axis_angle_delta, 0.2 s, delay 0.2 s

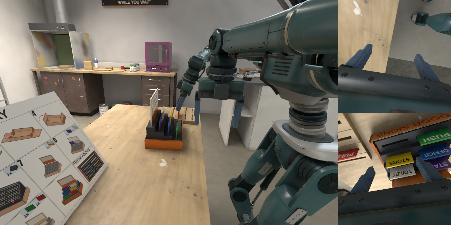R 471 -107 142, 34 2 -94, -4 100 0, 93. L 341 217 206, -1 0 -100, -100 2 1, 94. Base. Camera 416 673 399, 12 -93 -36, -99 -14 2

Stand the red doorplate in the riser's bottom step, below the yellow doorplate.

right position: 0.4 -11.9 -3.2; rotation: 0.07 -0.03 -1.00 1.4
left position: 0.0 0.0 0.0; rotation: 0.91 0.41 -0.01 0.1
base: 0.0 0.0 0.0
